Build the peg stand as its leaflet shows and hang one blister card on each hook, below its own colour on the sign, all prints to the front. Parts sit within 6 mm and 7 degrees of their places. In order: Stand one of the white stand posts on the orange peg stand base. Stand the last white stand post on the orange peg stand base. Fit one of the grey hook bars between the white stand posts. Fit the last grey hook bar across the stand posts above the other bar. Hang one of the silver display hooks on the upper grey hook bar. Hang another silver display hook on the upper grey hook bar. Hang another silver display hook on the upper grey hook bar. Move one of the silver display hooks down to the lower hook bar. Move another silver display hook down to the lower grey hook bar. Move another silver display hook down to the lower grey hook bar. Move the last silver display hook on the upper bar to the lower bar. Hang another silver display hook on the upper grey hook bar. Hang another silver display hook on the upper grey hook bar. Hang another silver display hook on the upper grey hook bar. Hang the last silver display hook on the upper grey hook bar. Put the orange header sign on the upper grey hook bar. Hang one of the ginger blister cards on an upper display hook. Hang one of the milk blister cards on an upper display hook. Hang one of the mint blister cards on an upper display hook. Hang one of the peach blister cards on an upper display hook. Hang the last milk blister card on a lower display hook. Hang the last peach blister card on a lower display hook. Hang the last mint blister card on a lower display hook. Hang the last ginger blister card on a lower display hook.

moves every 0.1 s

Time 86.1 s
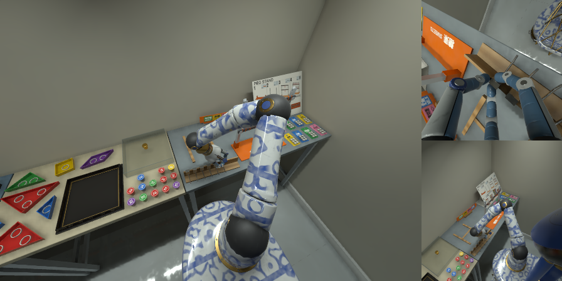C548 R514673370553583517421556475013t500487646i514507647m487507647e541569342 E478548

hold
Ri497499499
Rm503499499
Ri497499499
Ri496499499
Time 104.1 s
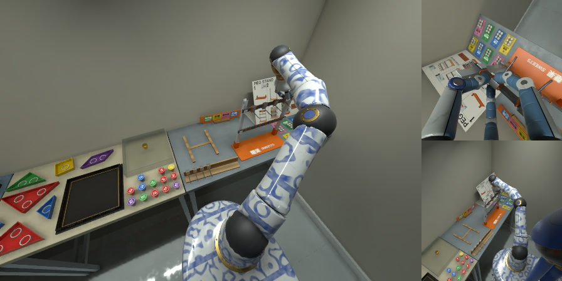C548 R596610422550584520422554469013t500488644i513507646m485507646e565569329 E478548

Rt500491501i506504500m494505500
Rt500488502m495504500
Rt500489501m497503500
Rt500496501
Rt500501500
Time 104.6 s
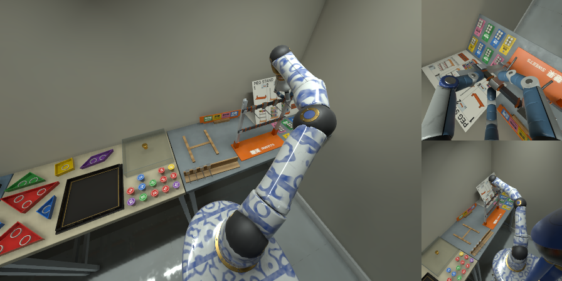C548 R596610422550584520422554469030t500475646i519510646m480511646e565569329 E478548

Ri501501500
Rt500501500
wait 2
R500485500
R500472499502499499500t500502500i498499500m502499500
R500474498506494498500t500501500i499499500m501499500
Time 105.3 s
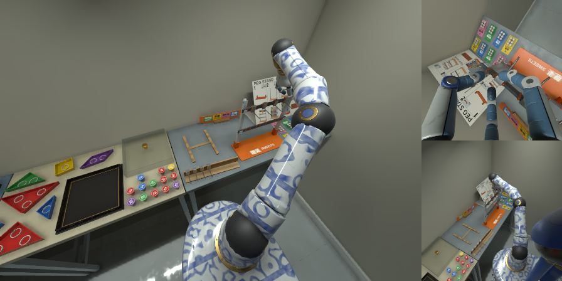C548 R596603422551583523423556469029t500478646i519511646m481511646e563567329 E478548

R502482496509489496500t500504499i494497498m506497498e516485470
R502489495510486495500t500503500i497499500m503499500e521485461
R501495493511486495500t500502499i497499499m503499499
R501498491511486496500t500500501i501500502m499500502
R503499489511485496500t500501500i499499500m501499500
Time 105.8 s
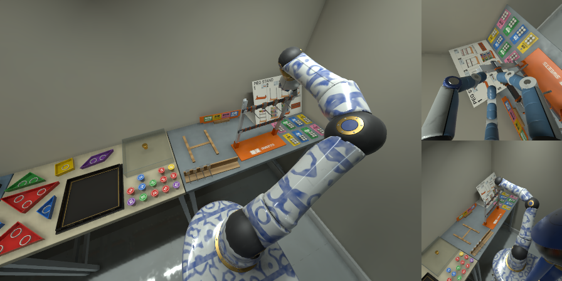C548 R597598420549571550437569464022t500480646i516510646m484510646e572560310 E478548

R503501489511485496500t500504499i495497498m505497498
R503502488512486496500t500501500i499499500m501499500
R504504487512486496500i501501501m499501501
R504505485511485495500t500498501
R504507485511485496500i502501501m498501501e518511462
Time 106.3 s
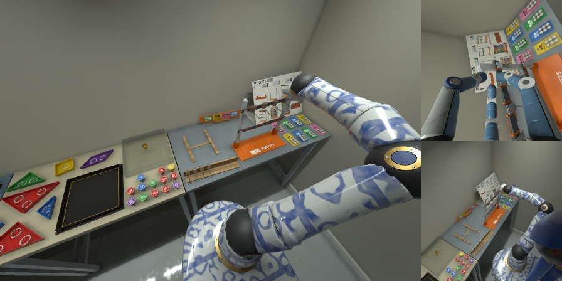C548 R598599414538554575454582465020t500481646i516509646m485509646e579558288 E478548

R505508486511485496500e520517464
R506509486511485496500e521521465
R505509485511485496500
R504510486511485495500
R505511487512485495500
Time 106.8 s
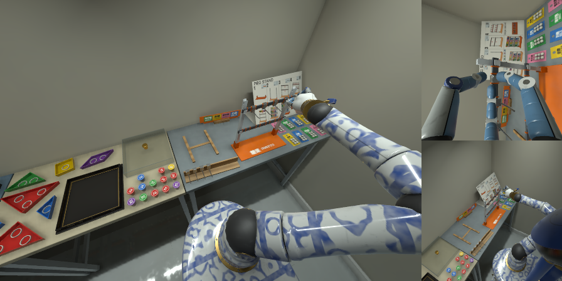C548 R600603407519534592470591473022t500481646i516509647m484509647e590570270 E478548

R505512489512485496500
R505513489511485496500
R505514491511486496500
R505514493512486495500
R505515494512485495500
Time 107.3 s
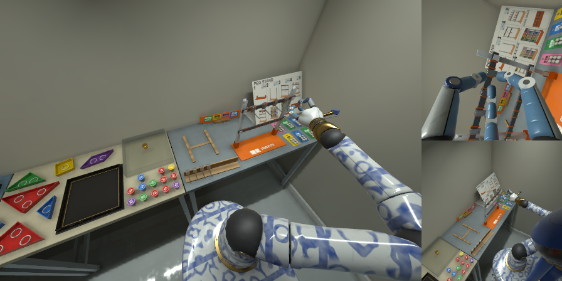C548 R601609402496513599484598487022t500481646i516509647m484509647e599591260 E478548

R504515496511485496500
R504516499511486496500
R503516502511486496500
R503515504511486496500
R502514505510488496500
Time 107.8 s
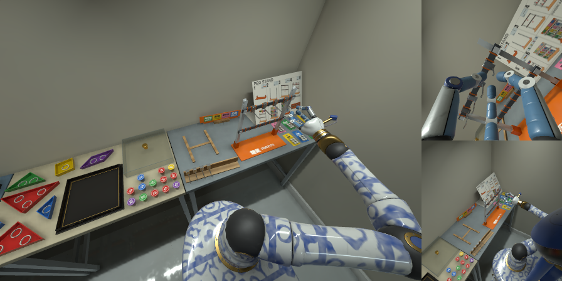C548 R603617402471494595494600504022t500481646i516509647m484509647e603604264 E478548

R502511505508491497500
R501508504505493498500
hold
R500501501501499500500
hold
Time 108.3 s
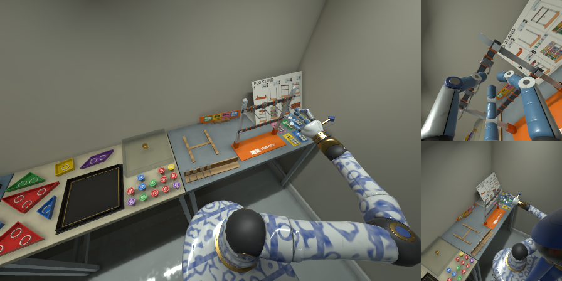C548 R603620404463489592496599510022t500481646i516509647m484509647e604610269 E478548

hold
hold
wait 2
R496497508
R492495516500501500500
R491495520
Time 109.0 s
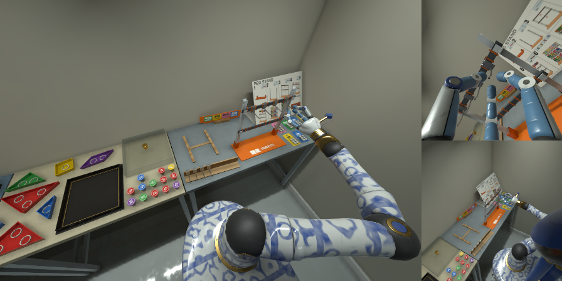C548 R601619408463489592496599510022t500481646i516509647m484509647e604610272 E478548

R492496518499501501500
R493497516
R493498516
R494498516
R495498514
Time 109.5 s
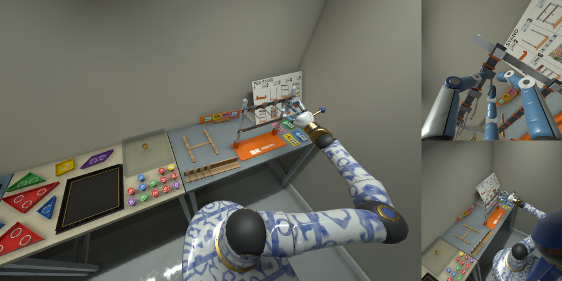C548 R597617417464489593495599509022t500481646i516509647m484509647e604610280 E478548

R496499508
hold
R500499500
Rt500502500i497499500m503499500
Rt500505500i495497500m505498500
Rm505497500
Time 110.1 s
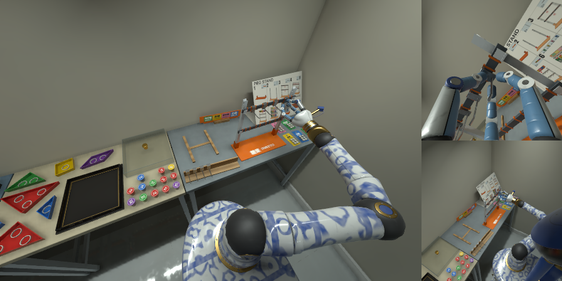C548 R597617418464489593495599509018t500483646i514508647m486508647e604610282 E478548

Rt500505500i495497500m505497500
Rt500505500i495497500m505497500
Ri495497500m505497500
Rt500505500i495497499m505497499
Rt500505500i495497499m505497499
